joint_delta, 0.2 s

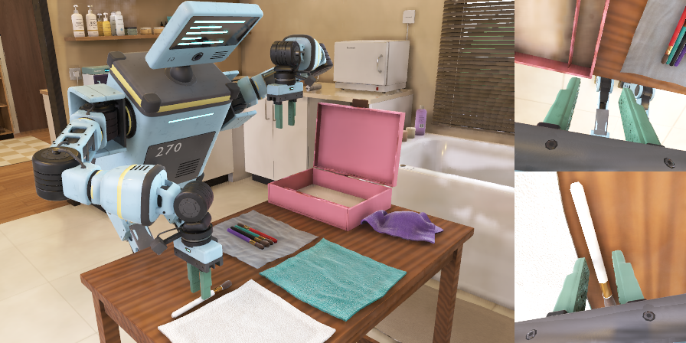R joints 113 46 -90 83 -96 82 -52, 585 -305 749, 0 0 -100, -100 0 0, 27. L joints 156 49 -95 123 119 -96 74, 387 199 1011, -1 0 -100, -2 -100 0, 44. Torso joints 316. Base. Camera 1265 -785 1287, -68 66 -31, 70 71 -3

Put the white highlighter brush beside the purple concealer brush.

R490497498494494489498500 B500500500
